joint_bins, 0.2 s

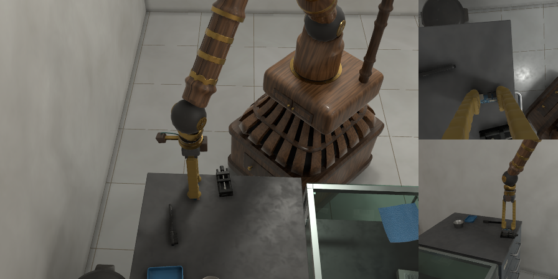R joints -10 32 111 0 37 -129, 792 139 25, 1 1 -100, -66 -75 -1, 36. Camera 1306 829 1281, -41 -49 -77, -75 67 -2

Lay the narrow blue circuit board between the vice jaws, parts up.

131 126 133 128 125 132 66
